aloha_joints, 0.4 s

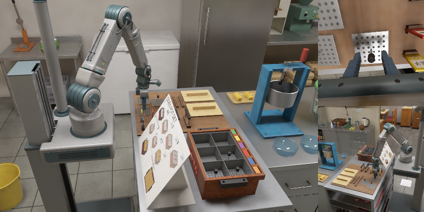R joints -49 36 -1 122 3 22 46, 342 310 56, 0 0 -100, -2 -100 0, 42. Torso joints 605. Base. Camera 228 -1004 859, 13 84 -52, 99 -15 1
[-0.849, 0.628, -0.025, 2.134, 0.055, 0.381, 0.797, 0.38, 0.605, 0.000, 0.000, 0.000]

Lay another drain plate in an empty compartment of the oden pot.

[-0.850, 0.626, -0.025, 2.133, 0.055, 0.384, 0.798, 0.00, 0.605, 0.000, 0.000, 0.000]
